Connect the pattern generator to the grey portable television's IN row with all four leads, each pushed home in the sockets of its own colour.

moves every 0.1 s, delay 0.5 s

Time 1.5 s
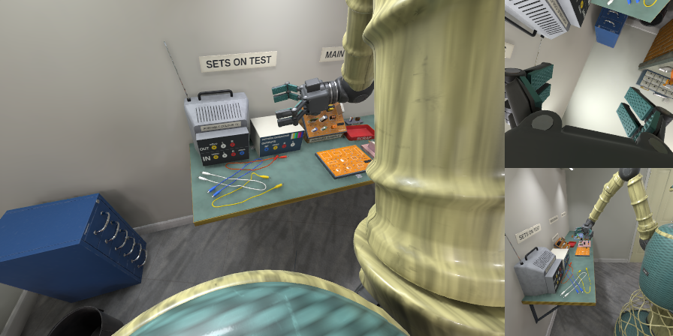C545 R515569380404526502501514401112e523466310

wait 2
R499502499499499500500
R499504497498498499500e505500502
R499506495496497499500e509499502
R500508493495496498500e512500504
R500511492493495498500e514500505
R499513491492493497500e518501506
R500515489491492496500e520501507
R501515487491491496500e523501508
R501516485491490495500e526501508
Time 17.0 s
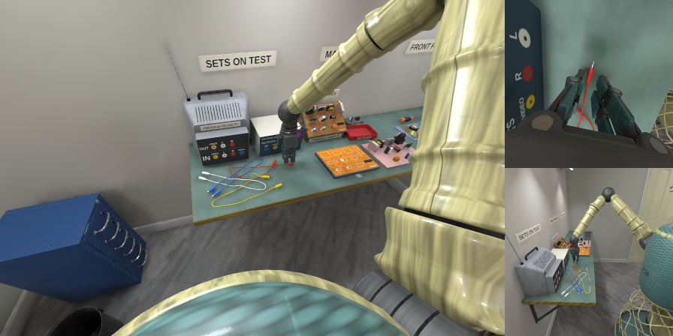C545 R538643407510599501510500401021e581496344

hold
R499500499500500500481
R499502499500499500500
R499504499
R498505500500498499500
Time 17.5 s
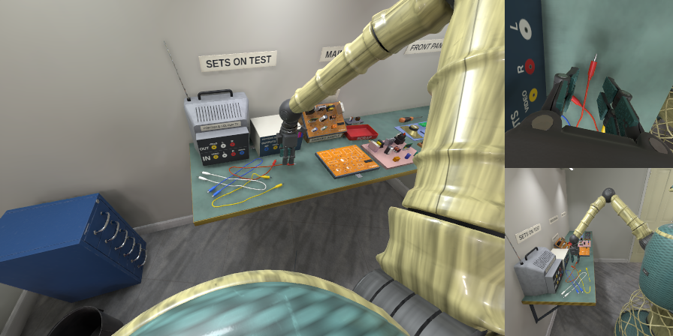C545 R537643407506600501510500401044e585497343

R498506499499498499500
R498505499499498500500
R500505500
R500505500
R500506499
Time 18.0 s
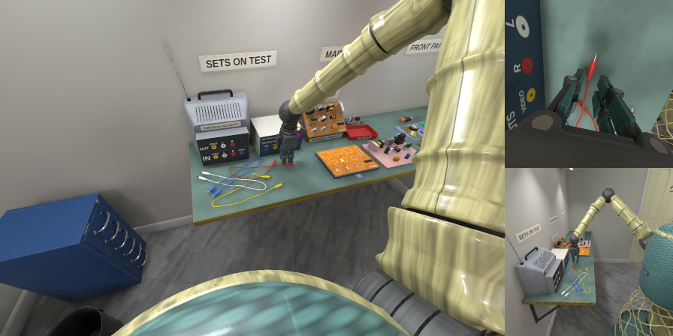C545 R537645407506600501511500401025e585497344

R499505499
R500505500
R500505500e500503503
R500505500e500503503
R499504500e499503502
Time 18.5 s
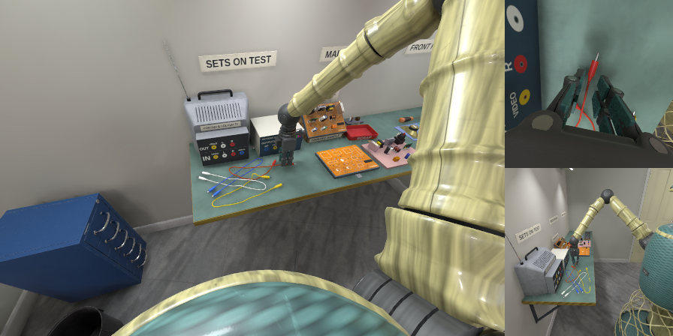C545 R536648406507600500514499401025e584499346

R499504500e498503502
R499505499e498502503
R500505499e498502503
R500500500
hold
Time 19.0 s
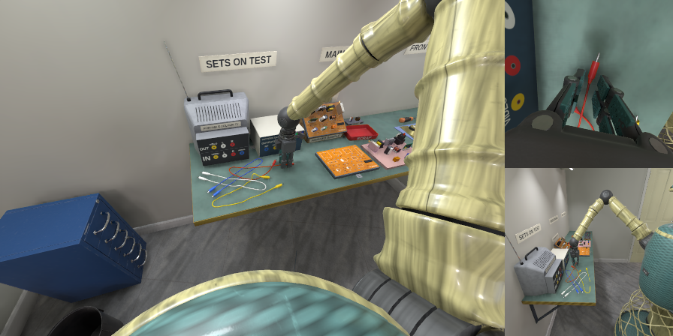C545 R536651407507600500514499401025e583501348

hold
hold
hold
hold
R500500499500500500475
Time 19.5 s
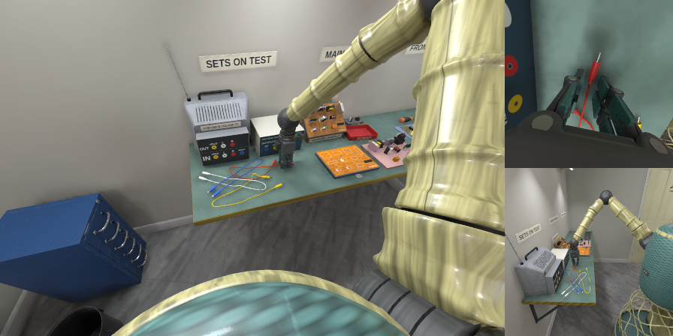C545 R536652407506600501514500401025e583501348

hold
hold
hold
hold
hold
R498490499501499500500
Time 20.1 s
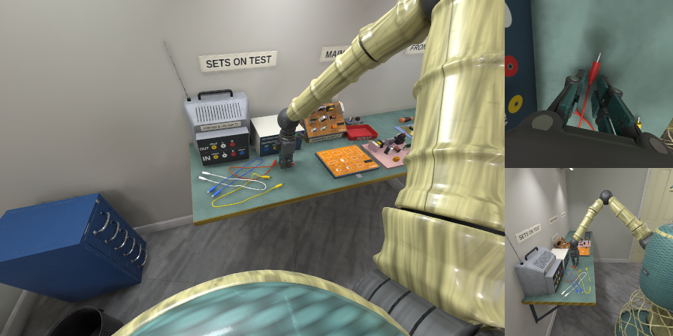C545 R536652407506600500514500401013e582501348

R496480498501497500500
R490472496502492500500e507486485
R484469493503487501500
R478473491504480501500
R472478489505476501500e503488488
R468484488506474501500
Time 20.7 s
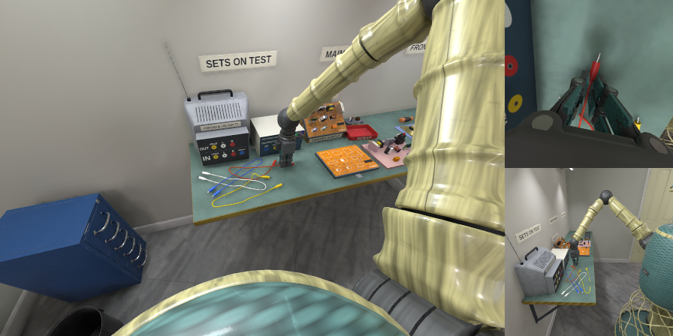C545 R536650406506600501514500401011e582500347

R468487487506473501500
R468488487505473500500e497494495
R467490486504473499500e497497498
R467493487503473498500e496501503
R467495489501472498500e495504507
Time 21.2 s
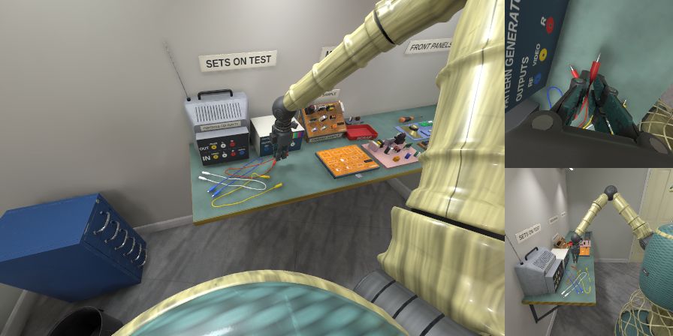C545 R526636403504600509542507410011e585492339

R468498490499472497500e495509511
R470500491498473496500e495513514
R471502493497473495500e494516516
R472503495496474496500e492517518
R472506497496475496500e491519520
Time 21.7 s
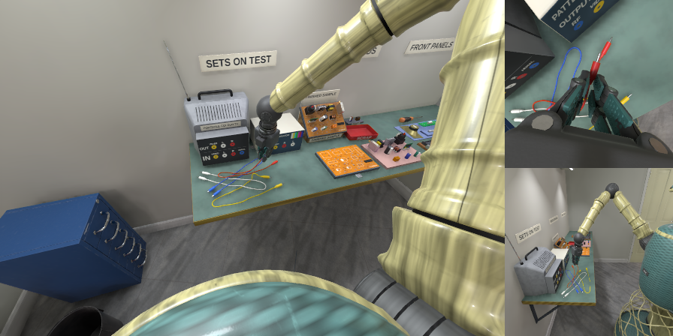C545 R509630396498598519581513443011e581489338

R474510501496476497500
R478516506497480498500
R482520510498486499500
R488519511499492499500
R494514509
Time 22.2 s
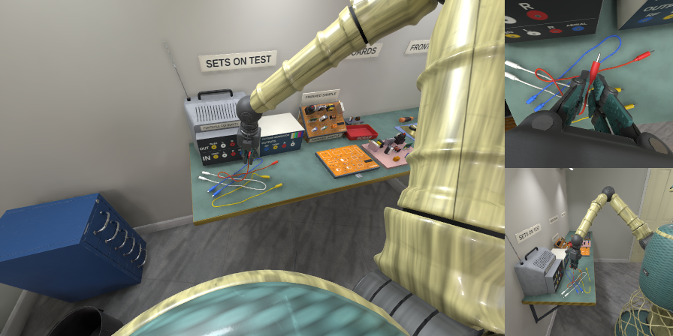C545 R492630391497599513599504491011e577495345

R498507505500499501500
hold
hold
hold
hold
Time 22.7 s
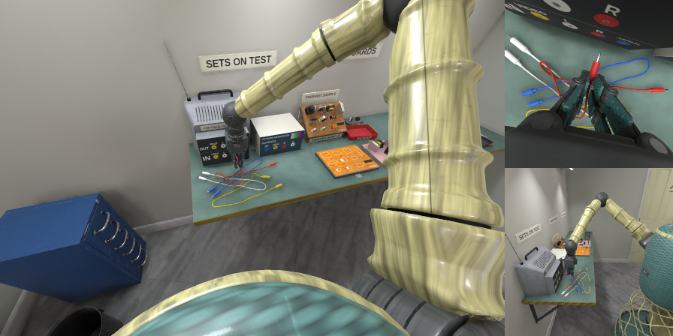C545 R482639395499600507597500522011e570506356

hold
R498500501
R495499502500500499500
R494499502
R495499502e497502502
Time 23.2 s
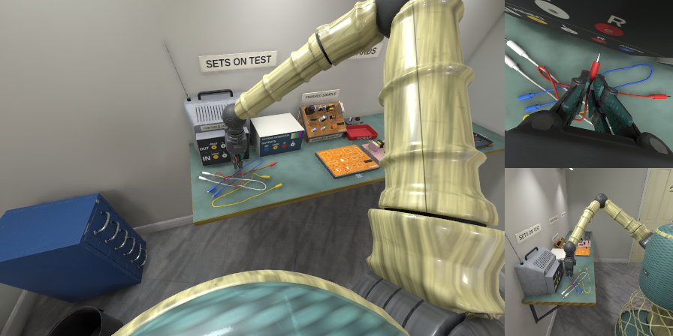C545 R481641396498600507597501523011e569508357

R497500503e500503502
R499500504e500503501
R499500505e499502501
R498499505e499501501
R498499505e499502502
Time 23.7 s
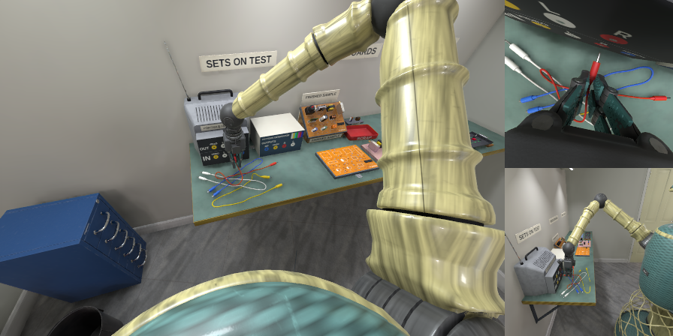C545 R479641397499600507597500523011e567508357

R499500504e499502502
R499500504e499502501
R498500505501500500500e499502501
R498500507
R498500507
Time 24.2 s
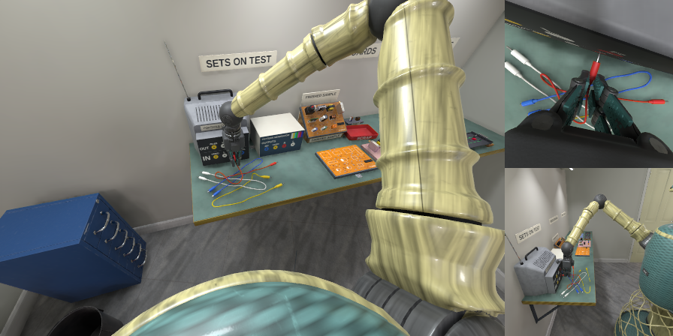C545 R478640400499600507597500523011e567509358

R498500507
R498500509
R498500510
R497500509
R497500510
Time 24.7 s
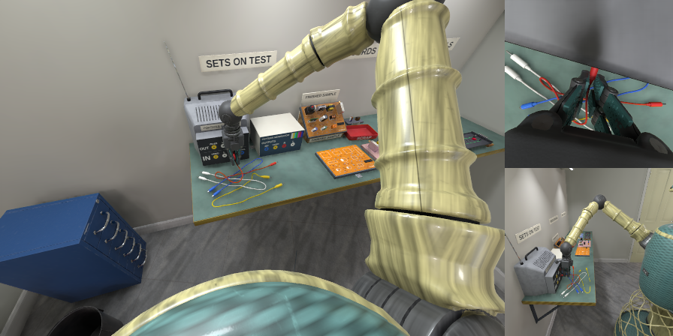C545 R478640402499600507597499523011e566510359

R497500512
R499501501501500500500
hold
hold
hold
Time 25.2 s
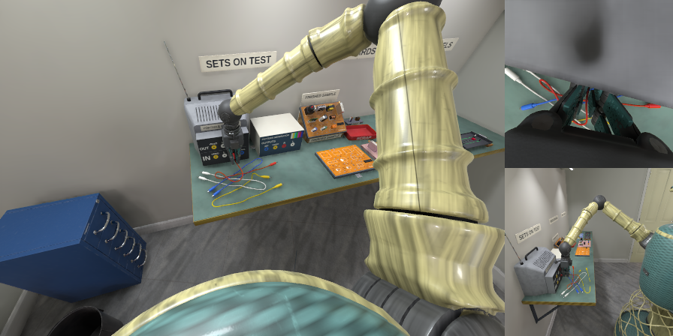C545 R477640403499600506597499524011e566511360

R498500501500500501500
hold
hold
R498500500501500501500
R499500499
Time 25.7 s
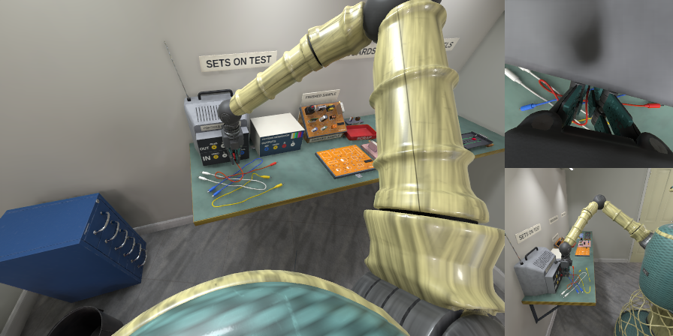C545 R478640403500600507597499524011e565510359

hold
hold
R499499499500500500511
hold
hold
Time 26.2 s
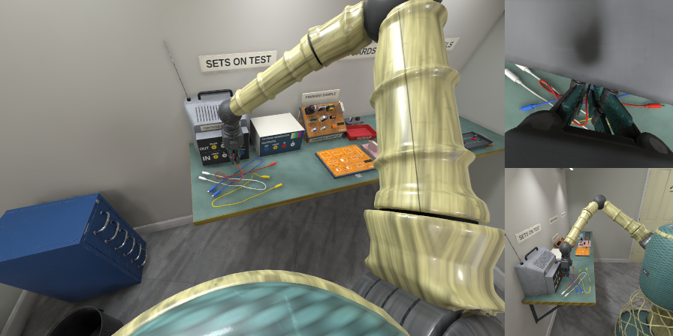C545 R478640403499600507597499523011e565510359

R499500500
R500495499
R502486495500501500500
R507478493500504501522e514487489
R514472492501509501500e520483485
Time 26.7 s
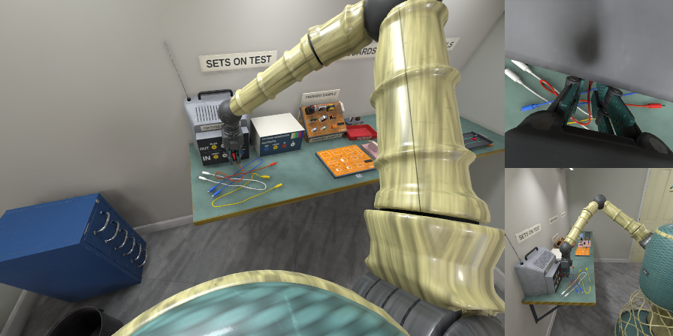C545 R478640403499600507597499523022e565510359

R521475495501515502500e522481482
R526482499502521503500e521482481
R530489501502524503500e520484481
R533492504502526504500e519485482
R533496505501527504500e517488484
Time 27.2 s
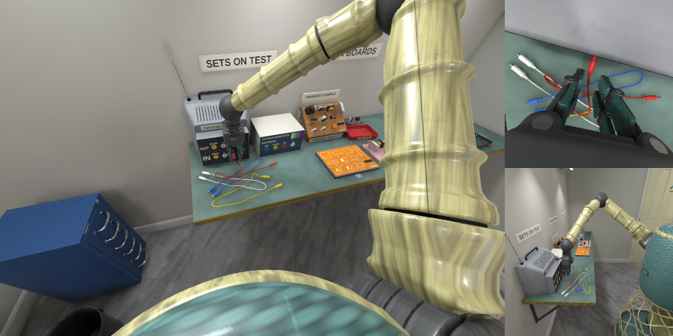C545 R480633401498600508598500519036e568506356

R532500505499527503500e514493488
R531505505497527501500e511497493
R530508506495527501500
R528512506493526500500
R526515505493524499500
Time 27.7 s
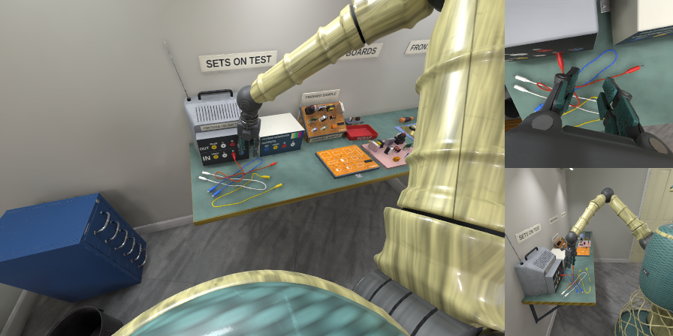C545 R495626401496599512597507477044e580497346

R521519504495520499500e500508507
R516526503496515499500e498512511
R510527502497510499500e494512512
R504523502499505499500e493509510
R501514500e495505506
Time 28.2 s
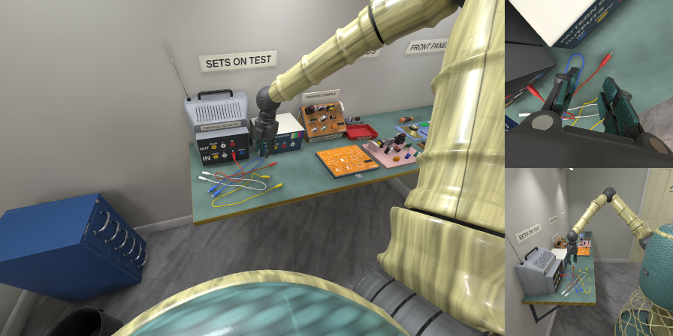C545 R512630404498600505573505432044e586496343

Re498502502
hold
hold
hold
hold
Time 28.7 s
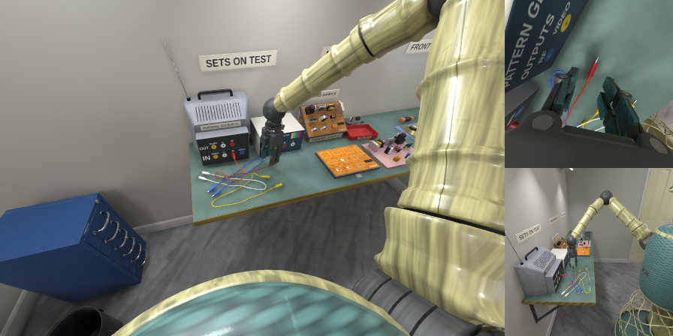C545 R518642405500600500558500418044e584501347

hold
hold
R499499500
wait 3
R500506500500505500481
R500512500500509500500
R500516500500507500500
R500516500500503500500
R500514500
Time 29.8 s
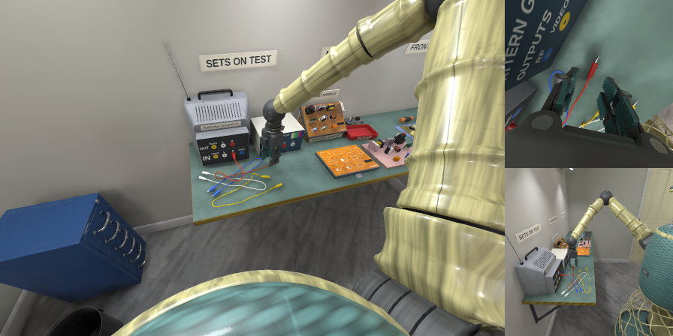C545 R518643405500600500558500418044e584502348

R500511500
R500506500
hold
R500501499500500500475
hold
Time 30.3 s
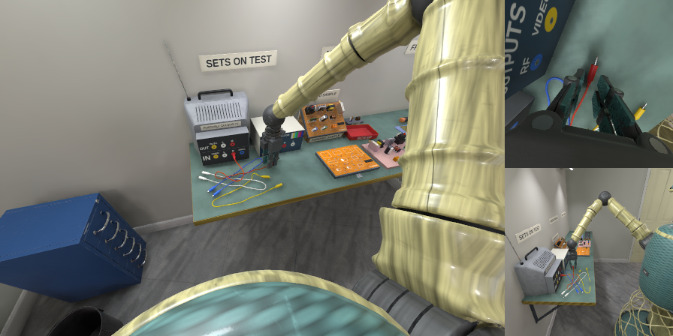C545 R518649405500600500550500413025e579503351

hold
hold
hold
hold
hold
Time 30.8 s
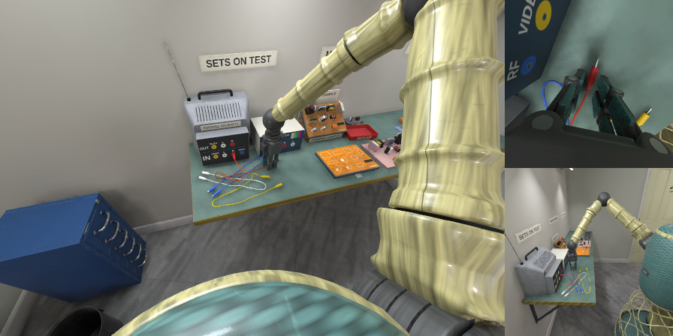C545 R518652405500600500550500413024e578504352

hold
R500491500500499500500e509498497
R502480500500497500500
R507470500501492500500
R512467500502485500500
R518472501503479500500e535496482
R523479502503475499500e539502484
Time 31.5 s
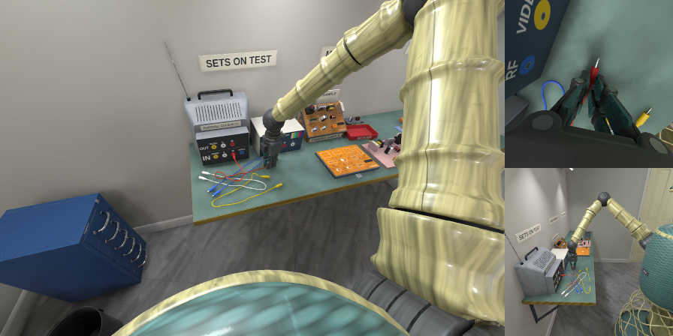C545 R518652405500600500550500413010e578504352

R524484502503472499500e538506485
R523486502502471498500e535508486
R521490502501471498500e532512490
R518496503499472498500e528515495
R516500504498471498500e523518499
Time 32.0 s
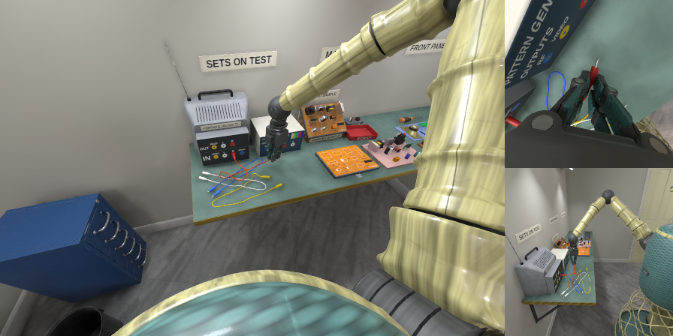C545 R524638406499600503567503426010e591500344

R515502504497471498500e520519500
R513504505497473498500e516518502
R511508507498475499500e511518505
R507514511498480499500e504517510
R504519513498486500500
